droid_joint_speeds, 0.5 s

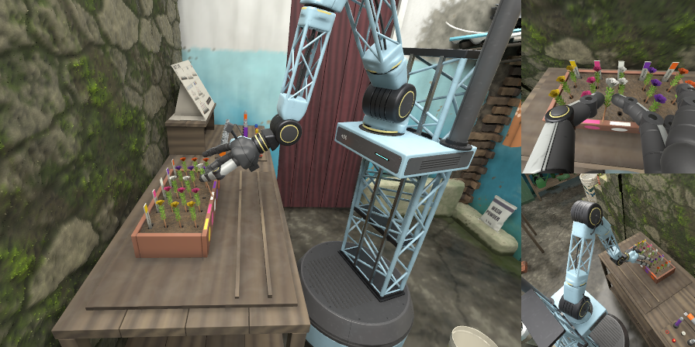R joints -17 35 -10 137 17 -49 99, 718 20 185, 84 -15 -52, -22 -97 -8, 10, tips 0 -18 176, 30 115 164, 0 16 178, -30 117 164. Torso joints 549. Camera 812 753 553, -31 -84 -44, -94 33 4

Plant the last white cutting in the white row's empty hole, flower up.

[-0.10, 0.29, -0.08, 0.00, 0.22, -0.58, -0.09, 1.00, 0.000, 0.000, 0.000, 0.000, 0.000, 0.000, 0.000, 0.000, 0.000, 0.000, 0.000, 0.000, 0.000]
